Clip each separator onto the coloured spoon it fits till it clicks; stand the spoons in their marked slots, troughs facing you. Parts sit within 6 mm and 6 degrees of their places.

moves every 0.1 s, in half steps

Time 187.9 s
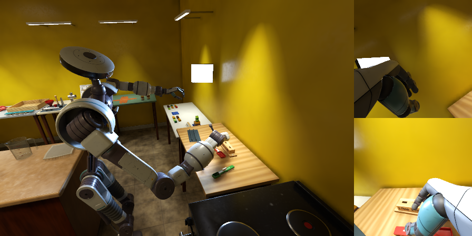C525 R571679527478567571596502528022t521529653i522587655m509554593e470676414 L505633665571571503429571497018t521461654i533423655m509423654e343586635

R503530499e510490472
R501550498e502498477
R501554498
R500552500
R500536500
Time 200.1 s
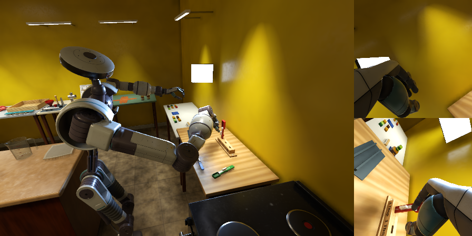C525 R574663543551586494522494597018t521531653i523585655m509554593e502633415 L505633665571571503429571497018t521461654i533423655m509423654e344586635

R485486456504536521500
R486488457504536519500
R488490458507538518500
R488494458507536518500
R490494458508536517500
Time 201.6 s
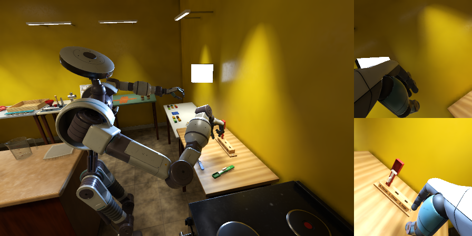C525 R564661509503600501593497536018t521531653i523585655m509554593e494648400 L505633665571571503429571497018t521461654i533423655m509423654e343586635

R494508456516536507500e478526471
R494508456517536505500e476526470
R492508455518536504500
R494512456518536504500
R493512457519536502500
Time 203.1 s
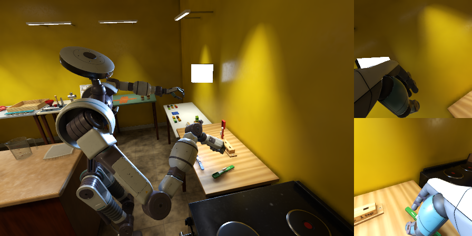C525 R560671478528587541583501444018t521531653i523585655m509554593e466675383 L505633665571571503429571497018t521461654i533423655m509423654e343586635

R497532463515536487500
R498534464515538487500e453534501
R499538467515538487500
R501544468513536486500
R504556471511536485500
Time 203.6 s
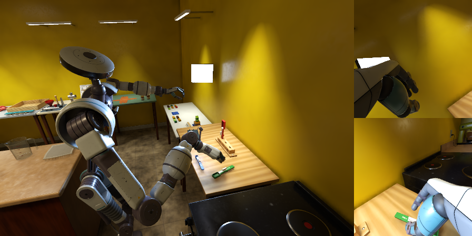C525 R560679469548578540563501422018t521531653i523585655m509554593e453684383 L505633665571571503429571497018t521461654i533423655m509423654e343586635

R511568474509534484500e456530520
R515572485508528488500e467524520
R518562495504518491500e481514518
R513542501502508496500
hold
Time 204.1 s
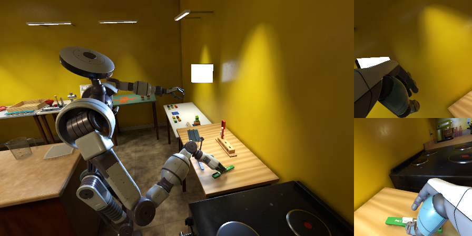C525 R564694465564570533544502410018t521531653i523585655m509554593e446689388 L505633665571571503429571497018t521461654i533423655m509423654e343586635

hold
hold
R500500500
hold
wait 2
R501500503
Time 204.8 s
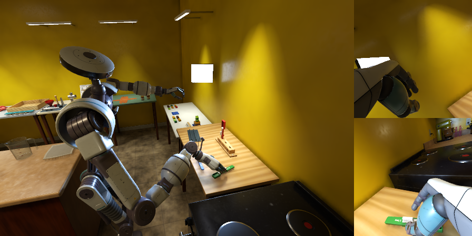C525 R564695465564570532544501410018t521531653i523585655m509554593e446689388 L505633665571571503429571497018t521461654i533423655m509423654e344586635

hold
hold
hold
R504518502
R509536504503500499500
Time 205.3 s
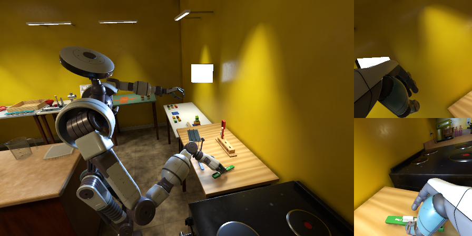C525 R565697465564570532544502410018t521531653i523585655m509554593e446689388 L505633665571571503429571497018t521461654i533423655m509423654e343586635

R513546506
R513538506t500501500
R508526506t500505500i500496500e503500503
R505516504
Rt500504500
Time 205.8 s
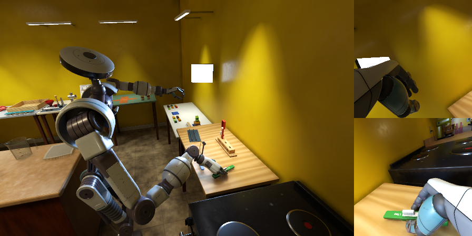C525 R567704466564569533544502410013t521535653i523582655m509554592e445690390 L505633665571571503429571497018t521461654i533423655m509423654e344586635

Rt500503500i500496500
Rt500503500i500496500
Rt500499500i500501500
R500496500t500508498i501493498m500500499
R500486500t502517495i503483495m500500496
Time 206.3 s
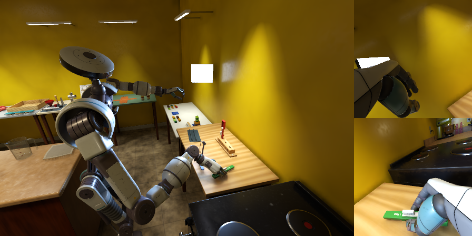C525 R567703466564569533544502410007t521538653i523578654m509554592e445690390 L505633665571571503429571497018t521461654i533423655m509423654e344586635

R502470501t502526491i504474491
R502460501t502520494i503480494m500500496
R500470500t502513497i502488497m500500496
Rt502510498i501491498m500500496
Rt502508498i501492498m500500496
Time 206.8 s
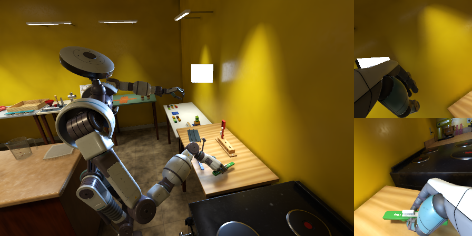C525 R567697466564569533544502410006t521539653i524577655m509554585e447689390 L505633665571571503429571497018t521461654i533423655m509423654e343586635

Rt501507498i501493498m500500496
Rt501505498i501495498m500500496
R501490503499498502500t501504499i501496499m500500497
R502472505499494502500m500501498e518488493
R507456514496486505500t501507499i501493499
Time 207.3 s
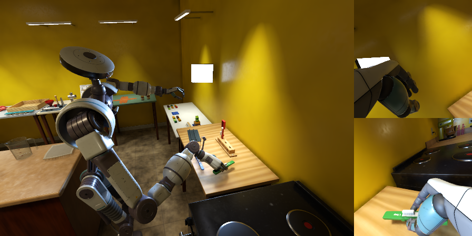C525 R568694467563570534546502411007t521539653i524578655m509555580e448688390 L505633665571571503429571497018t521461654i533423655m509423654e343586635

R513452521493474510500i501493498m500501499
R516452527491466511500t501508499i501492498m500501499
R517458530491462511500t501508498i501492498
R516466533490462513500t501509498i501491498e548462480
R517470531488462512500e550460481
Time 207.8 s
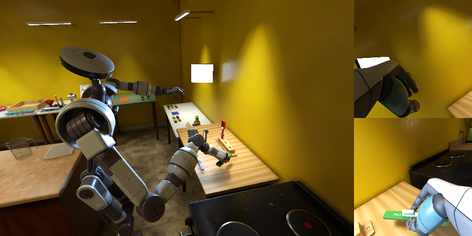C525 R571684475544579544570501428007t521539653i524578655m509556579e459681386 L505633665571571503429571497018t521461654i533423655m509423654e344586635

R518472532487462510500e549460484
R518478534487462510500i501492498e546462490
R518478534487462510500t501507498i501493498
R518478534488462508500t501506498i500494498
R518482534486462507500t501505499i500495499
